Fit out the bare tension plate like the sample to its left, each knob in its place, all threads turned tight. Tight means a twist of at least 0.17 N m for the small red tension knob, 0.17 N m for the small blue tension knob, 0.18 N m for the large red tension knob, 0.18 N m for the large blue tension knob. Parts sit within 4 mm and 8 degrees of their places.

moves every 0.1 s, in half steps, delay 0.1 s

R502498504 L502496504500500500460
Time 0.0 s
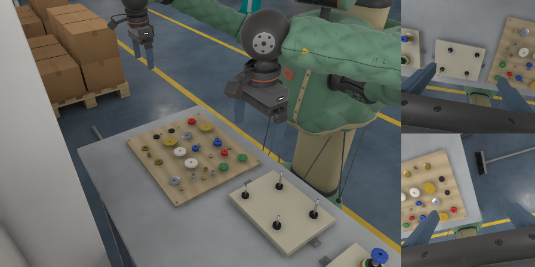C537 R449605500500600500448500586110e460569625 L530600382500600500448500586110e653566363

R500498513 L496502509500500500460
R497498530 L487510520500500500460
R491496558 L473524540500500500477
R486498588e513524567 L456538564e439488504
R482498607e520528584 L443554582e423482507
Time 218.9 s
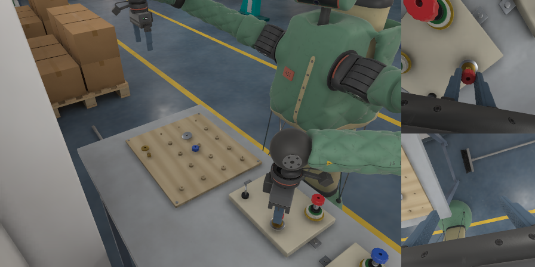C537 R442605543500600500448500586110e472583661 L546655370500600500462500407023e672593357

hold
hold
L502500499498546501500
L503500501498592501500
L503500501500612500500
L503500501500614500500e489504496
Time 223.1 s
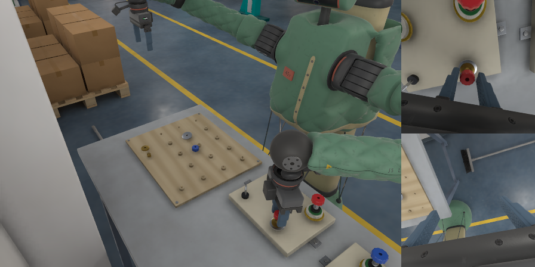C537 R442605542500600500448500586110e472583661 L547656370500600501527501404032e673601356

L501494502499392498500e490490498
L501496502500388500500
L501496502500386500500e488490499
L501498502500386500500
L501496502500386500500e488492499
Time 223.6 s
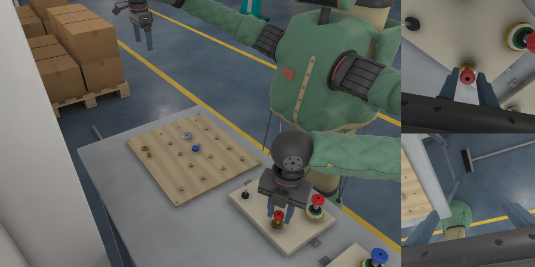C537 R442605543500600500448500586110e472583661 L546655370500600500595500470032e672600356

L501498502500386500500
L501496502499388498500e488488499
L501496502499388498500
L501496502500386500500
L501498502500386500500e490494498
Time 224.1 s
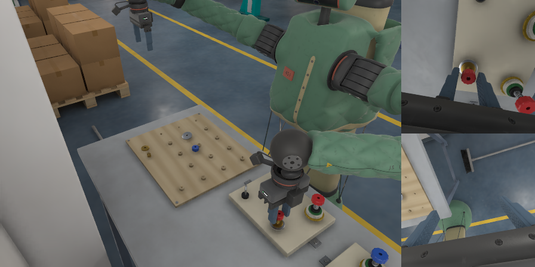C537 R442605543500600500448500586110e472583661 L546655370500600500581500558032e672598356

L503498501500388500500
L501496502500388500500e487488500
L501498502500388500500
L501496502498390501500
L503496501500388500500e488494499
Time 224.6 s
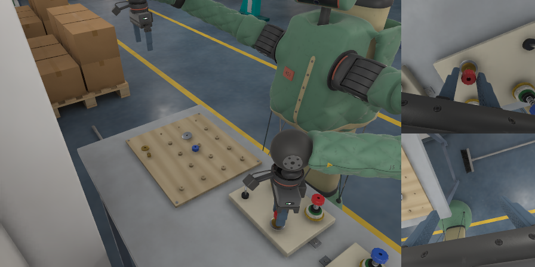C537 R442605543500600500448500586110e472583661 L546656370500600500493500600032e672598357

L501496502500388500500
L501496502500388500500e487488500
L501498502500388500500
L501496502500388500500e488490499
L503498501500386500500
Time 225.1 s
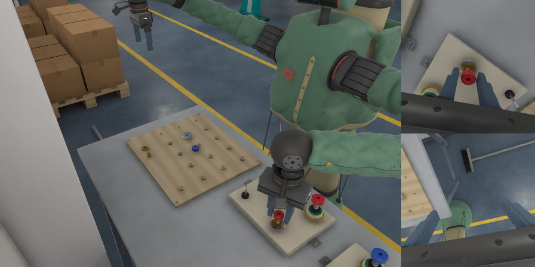C537 R442605543500600500448500586110e472583661 L546656370500600500407500537032e672596357

L501496502500388500500e488490499
L501498502500402500500
L501496502500440500500
L503496501500480500481
hold
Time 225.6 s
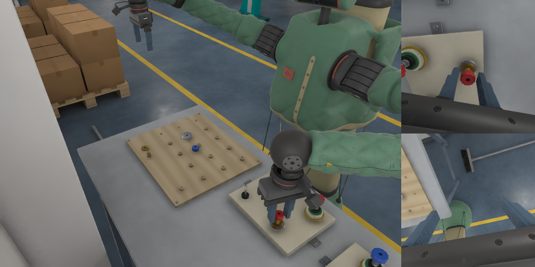C537 R442605543500600500448500586110e472583661 L546656370500600500404500472032e672596357

hold
hold
hold
hold
L501498502498514501500
L501498502498554501500e488494499
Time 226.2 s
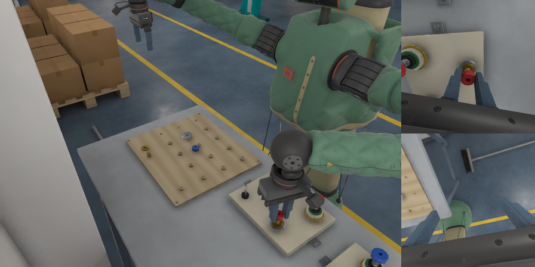C537 R442605543500600500448500586110e472583661 L546655370500600500403500475023e672596357

L501498502500592500500
L502498504500608500500
L502498504500612500500e492502497
L504498503500614500500
L504498503500612500500e490500498
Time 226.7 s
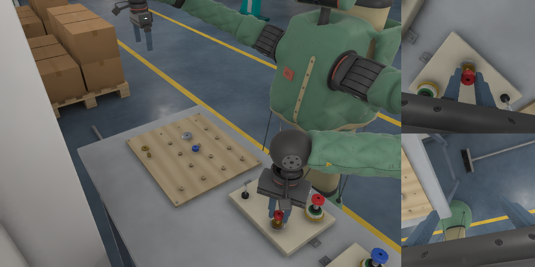C537 R442605543500600500448500586110e472583661 L546655370500600500422500562023e672596357

L504498503500614500500
L504498503500612500500e492500497
L505498502502614499500
L504498500502614499500e492500497
L504498500502614499500
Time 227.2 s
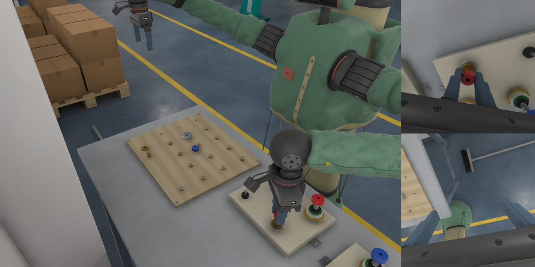C537 R442605543500600500448500586110e472583661 L546656370500600500512500599023e672598357

L504498500500614500500
L504498500500612500500e490500498
L504498498499612498500
L504498498499612498500
L504498498500612500500e490500498
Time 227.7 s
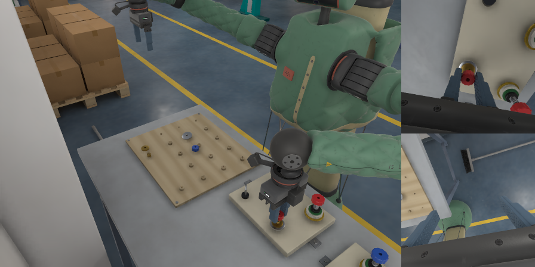C537 R442605543500600500448500586110e472583661 L546656370500600500591500541023e672599356

L504498498500612500500
L503498496499614498500
L503498496499614498500e487498497
L503498496500610500500
L501498497498612501500
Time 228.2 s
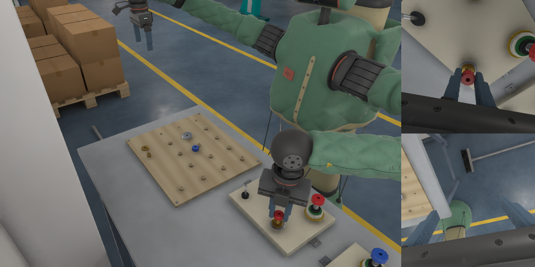C537 R442605543500600500448500585110e472583661 L547656370500600501583501444023e673600356

L501498497498612501500e486498498
L501498497498614501500
L501498497498604501500
L499498498498566501500
L499498498498526501500
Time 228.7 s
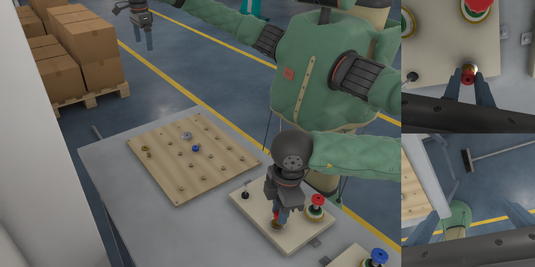C537 R442605543500600500448500586110e472583661 L547656370500600501511501401023e672601356

hold
hold
L500498500498500501510
L500498500498500501508
hold
hold
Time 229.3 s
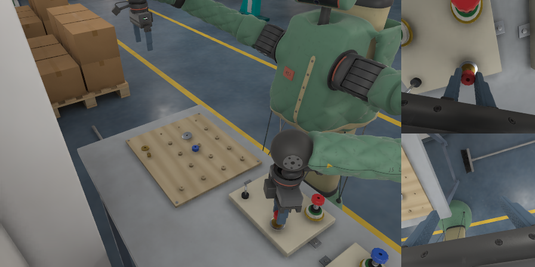C537 R442605543500600500448500586110e472583661 L547656370500600500505500400033e672601356

L501496502500490500500
L501496502500454500500e488490499
L501496502500414500500
L501496502498392501500
L503498501500386500500e488496499
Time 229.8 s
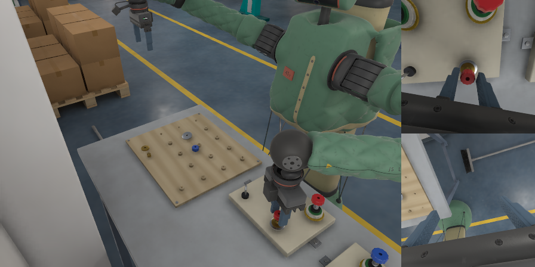C537 R442605543500600500448500586110e472583661 L546656370500600500545500411031e672601356

L503498501500386500500
L501496502500386500500e488490499
L501496502500388500500
L501496502500388500500e488490499
L503498501500388500500
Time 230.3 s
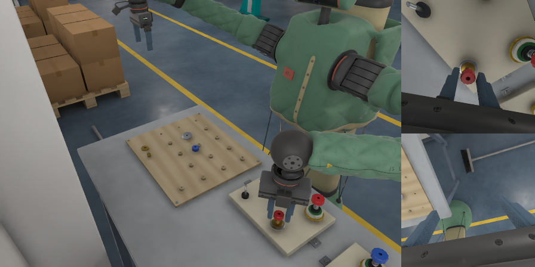C537 R442605543500600500448500586110e472583661 L546656370500600500600500492031e672599356

L501496502500388500500e487488500
L501498502500388500500
L501496502500386500500
L501496502500386500500e488494499
L501496502500388500500
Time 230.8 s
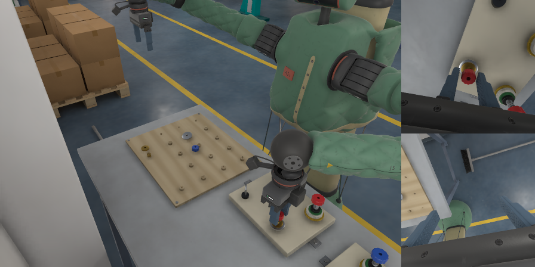C537 R442605543500600500448500586110e472583661 L546656370500600500559500581031e673598356

L501496502500386500500e488490499
L501498502500386500500
L501498502500386500500e488490499
L503498501500388500500
L501496502500386500500e488490499
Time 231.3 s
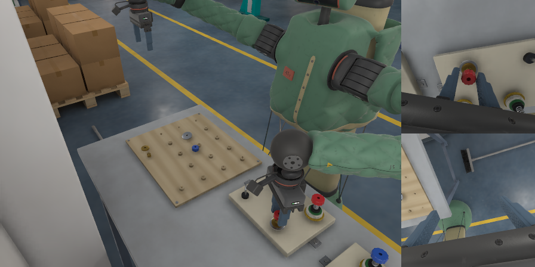C537 R442605543500600500448500586110e472583661 L546656370500600500472500596031e672597357

L501496502500386500500
L501496502500388500500e488490499
L503498501500386500500
L501496502500388500500e488492499
L501498502500390500500
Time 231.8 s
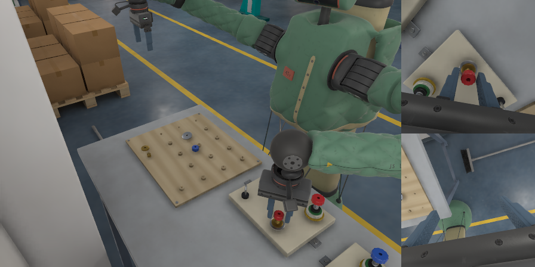C537 R442605543500600500448500586110e472583661 L546656370500600500401500515031e672596357

L501496502500424500500
L503496501500466500481
hold
hold
hold
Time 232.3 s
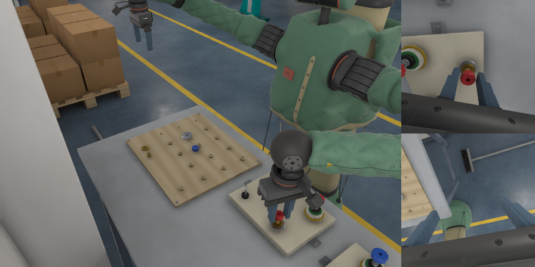C537 R442605543500600500448500586110e472583661 L546656370500600500404500472024e672596357

L501498502500504500500
L501498502500536500500e488492499
L501498502500580500500
L502498504500606500500e492500497
L502498504500612500500
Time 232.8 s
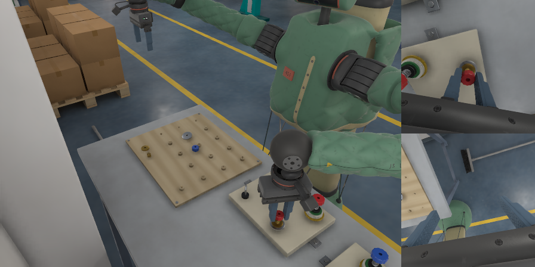C537 R442605543500600500448500586110e472583661 L546656370500600500400500509023e672596357

L504498503500612500500e490500498
L504498503500612500500
L504498503500614500500e492502497
L504498503500612500500
L504498503500614500500e492502497
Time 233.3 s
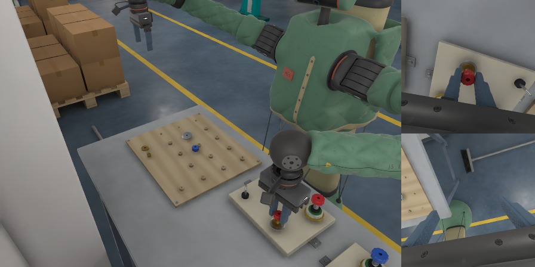C537 R442605543500600500448500586110e472583661 L546656370500600500455500589023e672597357

L504498500500614500500
L504498500500614500500e490500498
L504498500500612500500
L504498500500614500500e490500498
L504498498500612500500
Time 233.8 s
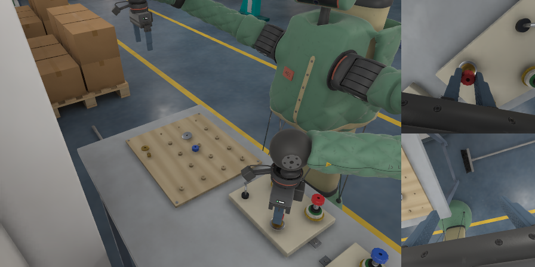C537 R442605543500600500448500586110e472583661 L546656370500600500544500590023e672598356

L504498498500614500500e490500498
L504498498500612500500
L504498498499612498500
L503498496499612498500e489500496
L503498496500614500500
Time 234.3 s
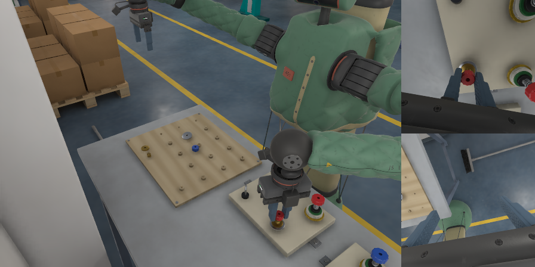C537 R442605543500600500448500585110e472583661 L546656370500600500600500501023e672600356

L503498496500614500500e490498498
L503498496500614500500
L501498497498612501500
L501498497498612501500e486498498
L501498497498614501500
